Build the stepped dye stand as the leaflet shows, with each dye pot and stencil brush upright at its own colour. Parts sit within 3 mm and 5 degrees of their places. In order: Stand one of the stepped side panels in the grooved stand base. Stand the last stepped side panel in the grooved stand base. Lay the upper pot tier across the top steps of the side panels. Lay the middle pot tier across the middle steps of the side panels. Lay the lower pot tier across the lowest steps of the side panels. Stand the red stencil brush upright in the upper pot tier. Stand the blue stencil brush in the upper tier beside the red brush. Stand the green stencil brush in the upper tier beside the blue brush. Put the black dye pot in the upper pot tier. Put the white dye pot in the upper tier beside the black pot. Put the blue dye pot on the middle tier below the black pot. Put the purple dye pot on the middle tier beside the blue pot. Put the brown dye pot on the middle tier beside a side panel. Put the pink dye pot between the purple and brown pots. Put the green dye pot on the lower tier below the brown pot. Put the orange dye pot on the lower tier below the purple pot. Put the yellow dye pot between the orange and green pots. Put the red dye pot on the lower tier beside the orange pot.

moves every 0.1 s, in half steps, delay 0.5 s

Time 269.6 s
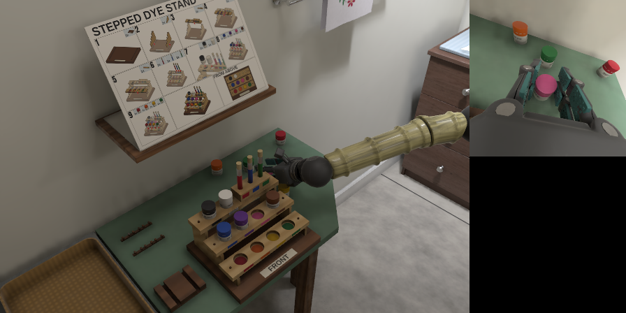C539 R516732515443550565575499566035e666683501

R514430466503500500500
R522422444504502499500
R528418426504502499500
R526422420504502499500
R526428420506502501500e502466486
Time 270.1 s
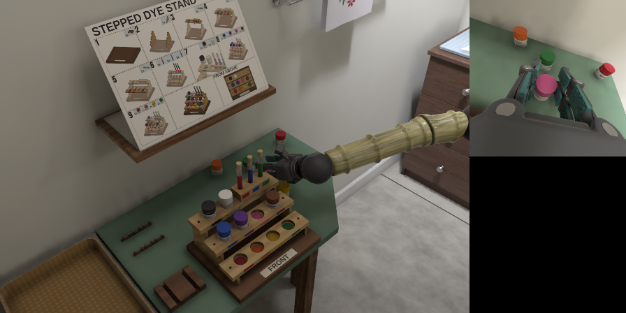C539 R517725513443550565575499566035e667681500

R520438420
R513446418
R500456418501500502500
R490468421503500503500e462450482
R476482422503500503500e444450481
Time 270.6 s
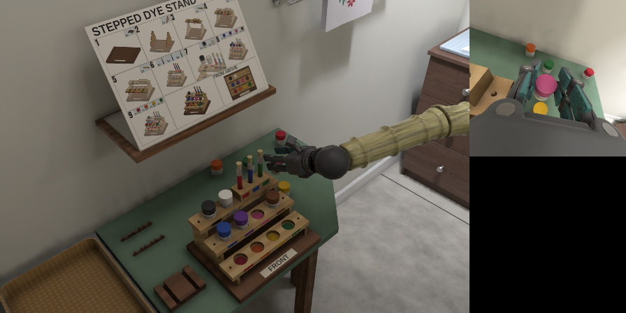C539 R524705495444547568576496565035e670672497

R461490423503500503500e430446477
R449500423501500504500e416446472
R440508425502500506500e405450471
R444522443502500506500
R454532462502500506500
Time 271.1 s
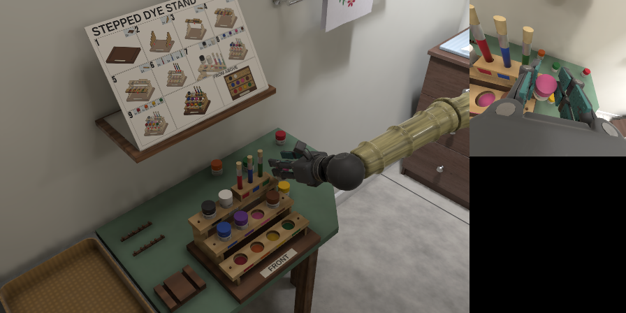C539 R523694473443545569576497565035e661659491

R471536480
R480536488503498503500e462506500
R489528493e477510503
R496518498e490508503
R500508500
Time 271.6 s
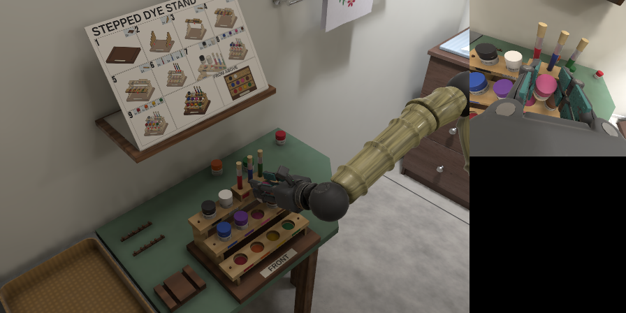C539 R509698457442541570577499564035e638648485

R500504500
hold
hold
hold
R503506497
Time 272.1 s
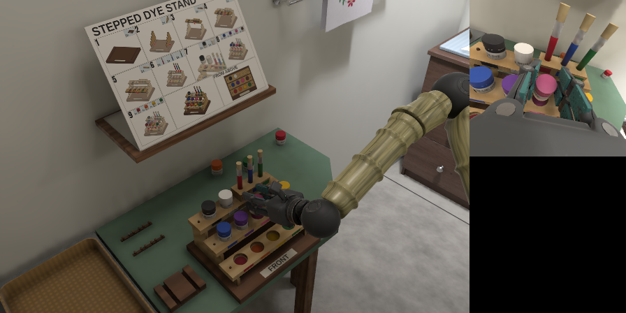C539 R506705455440539570576500565035e633649485

R505512496499502498500
R502512496
R502510496
R502508496499500498500
R502504496496500495500
R499504498491500492500
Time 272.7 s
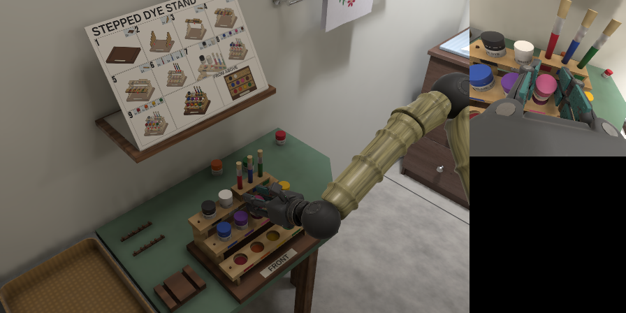C539 R507706455441539570576500564035e632649485

R497506503488500492500
R497508505489498493500
R495508504492498493500
R498506501e499508506
R500504500
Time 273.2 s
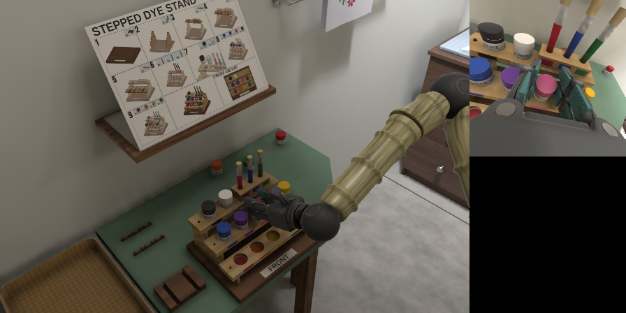C539 R507709454443544569577499564035e632649485

hold
R500502500
hold
hold
R500500500
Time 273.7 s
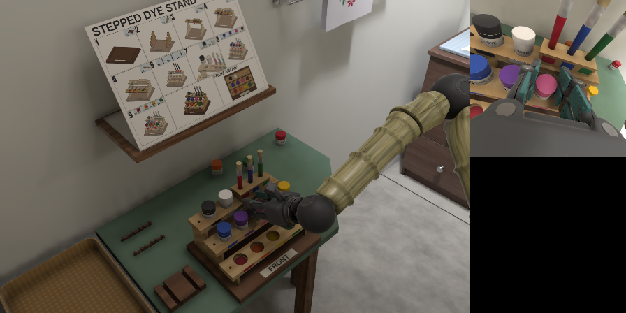C539 R506710455444550566576500565035e633651486

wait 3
R499500498500500500510
R499500498500500500506
R500500500
R500500500
hold
hold
R503496495
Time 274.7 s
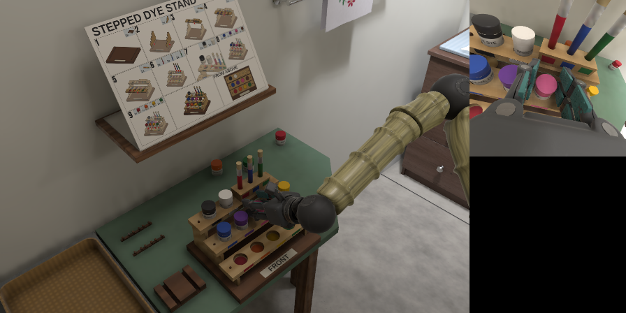C539 R506710455444551566576500565046e633651486

R513488484
R521480475
R527474470
R532472479497502497500e522490495
R536472500495504497500e538502506
R538474531492504493500e555514515
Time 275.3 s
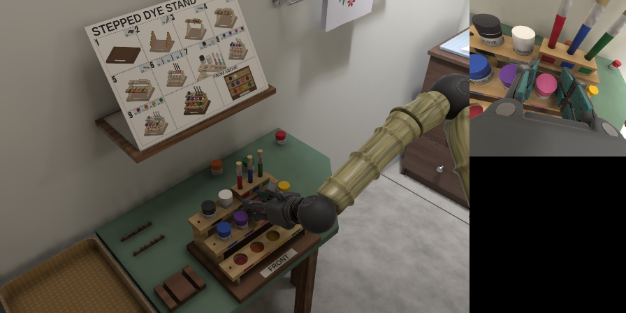C539 R507710454444551566576500565042e633650486

R540476563488506492500e573530524
R542480587485508491503e582544529
R540488601484508490500e579552529
R534492603487508490500e568550524
R520498592488506492500e545540518
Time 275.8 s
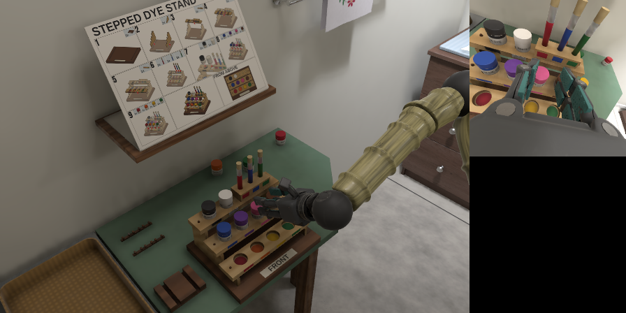C539 R515703451446553565577500564042e639648485

R505506586488506492500e524530514
R492516586488508492500e504522512
R482524586491508492503e490518510
R475532577491508492500e478512508
R465538572489508493500e467508506
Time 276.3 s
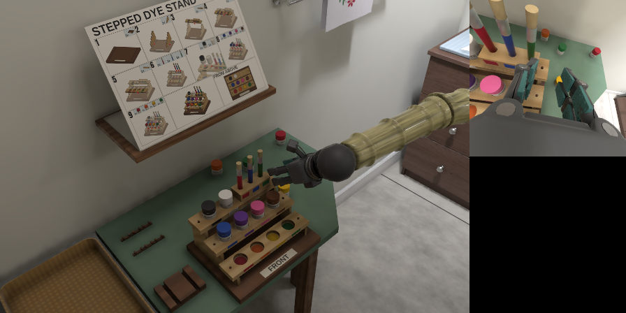C539 R526699478456567560581501558045e661661493

R455548575488508492500e452508508
R447558578487508490500e439508508
R443562576485508491500e433508505
R450556569487508493500e437510505
R459544554491506495500e446510503
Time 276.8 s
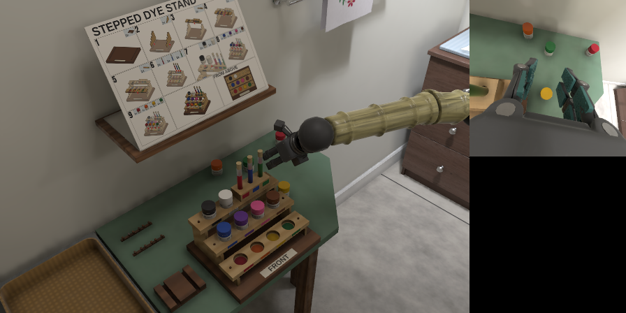C539 R521707501466577555585501552048e658666495

R469532538495504497500
R482516519
R489506509500502500500
R495502504
hold
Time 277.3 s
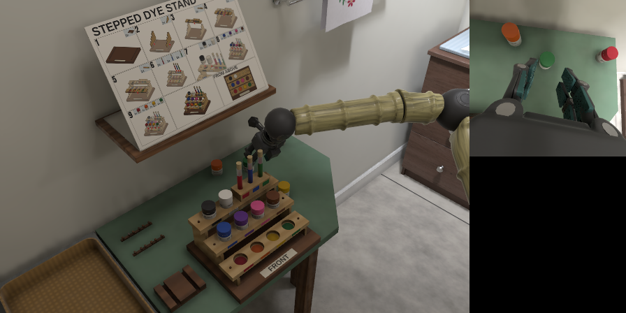C539 R508722521477586546589500546048e642668497

R500500500500500500500
hold
hold
R500498497
hold
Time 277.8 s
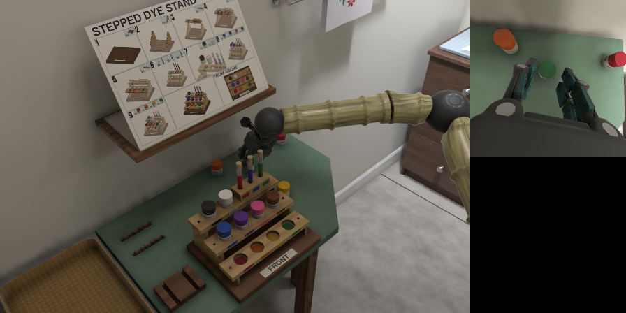C539 R505725524478586545590500544048e638669497

hold
R500498497
hold
hold
hold
R497512505
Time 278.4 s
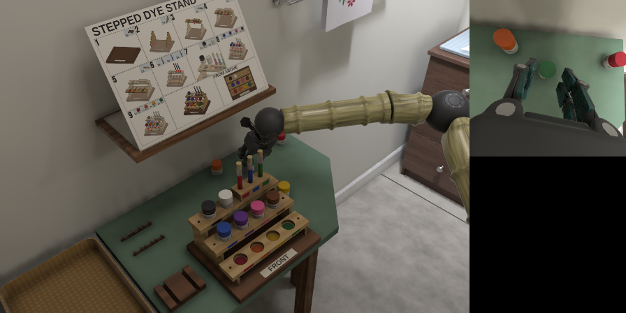C539 R505725524478587545590500544048e638669497

R493526513
R489536519
R489536519e491520508
R494526512
R498516507
hold
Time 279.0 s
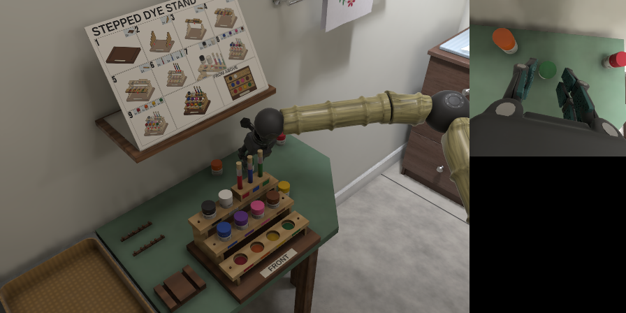C539 R504727525478587545590499544048e637669497

R499500498
R499500498500500500483
hold
hold
hold
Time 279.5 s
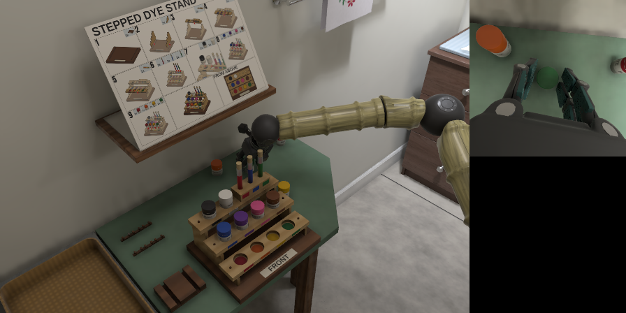C539 R503734528478587545590499544048e635672498

R500498500
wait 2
R500480497
R503462495
R515450480500498500500
R528450462503496500500e533486496
